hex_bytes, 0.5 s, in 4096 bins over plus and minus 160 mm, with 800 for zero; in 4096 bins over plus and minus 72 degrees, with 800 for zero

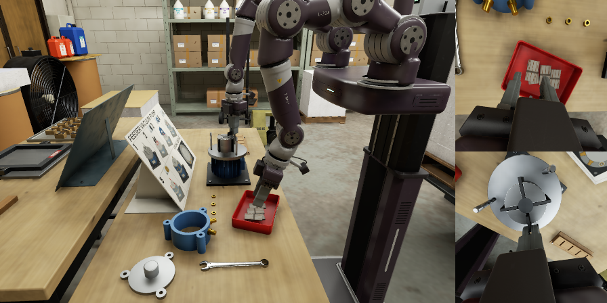R 23 354 1026, 0 100 0, -73 0 68, 3. L 88 445 679, -32 95 8, 10 -5 99, 37. Base. Camera 534, 0 40 92, 100 1 0

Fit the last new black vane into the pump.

81C7F98A7800800800FF48B16E96DA8A674B7629BC800800800
